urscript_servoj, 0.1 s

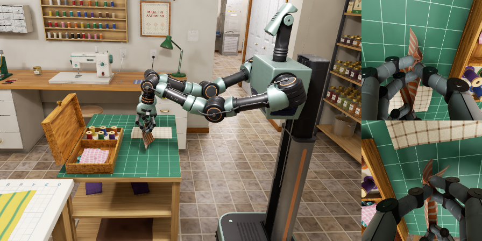R joints 62 -18 48 -7 -102 -163, 691 -54 986, 15 7 -99, -99 8 -14, 0, tips 0 7 141, 12 20 145, -12 18 146. L joints 62 -18 48 -7 -101 -161, 690 52 985, 15 -6 -99, 98 10 15, 0, tips 0 -3 143, 12 -18 144, -12 -12 147. Torso joints 700. Base. Camera 569 1316 1582, -4 -92 -40, -100 3 3
servoj([1.0902, -0.3055, 0.8320, -0.1139, -1.7730, -2.8387]) # right
rq_move(255) # right
set_thumb([0.000, 0.007, 0.141]) # right
set_index([0.012, 0.020, 0.145]) # right
set_middle([-0.012, 0.018, 0.146]) # right
servoj([1.0849, -0.3150, 0.8375, -0.1306, -1.7715, -2.8187]) # left
rq_move(255) # left
set_thumb([0.000, -0.003, 0.143]) # left
set_index([0.012, -0.018, 0.144]) # left
set_middle([-0.012, -0.012, 0.147]) # left
set_torso([0.700])
set_base([0.000, 0.000, 0.0000])

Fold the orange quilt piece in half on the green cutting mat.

servoj([1.1000, -0.2992, 0.8171, -0.1082, -1.7107, -2.8424]) # right
set_thumb([0.000, 0.011, 0.139]) # right
set_index([0.012, 0.017, 0.144]) # right
set_middle([-0.012, 0.011, 0.143]) # right
servoj([1.0940, -0.3082, 0.8218, -0.1233, -1.7079, -2.8273]) # left
set_thumb([0.000, -0.012, 0.138]) # left
set_index([0.012, -0.018, 0.145]) # left
set_middle([-0.012, -0.001, 0.142]) # left
